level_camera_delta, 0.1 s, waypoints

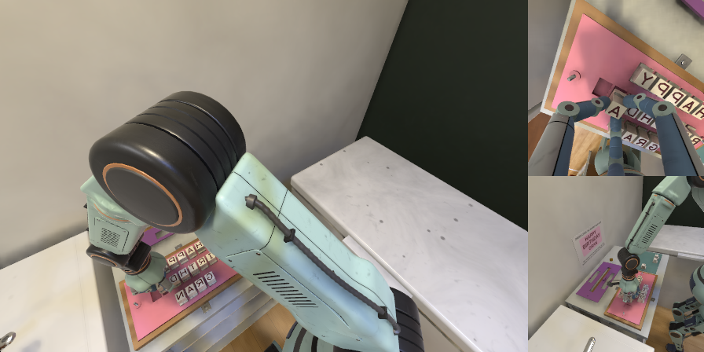R -293 660 200, 0 100 0, 82 0 57, 23, tips 0 -18 146, 18 10 146, -18 10 146. Base. Camera 1544, 0 73 68, 100 0 0

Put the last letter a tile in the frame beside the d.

R502512500500499500485t500506497i490495496m509495496 B500500500
